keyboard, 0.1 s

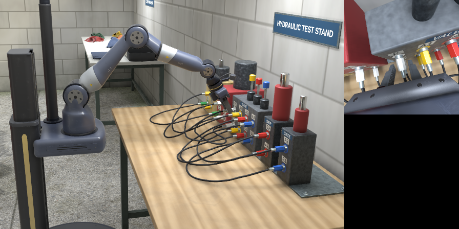R 270 552 1821, 48 87 13, 25 0 -97, 36. Base. Camera 694, 1 30 95, 100 -2 0

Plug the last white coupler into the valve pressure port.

> a4 r7 s1
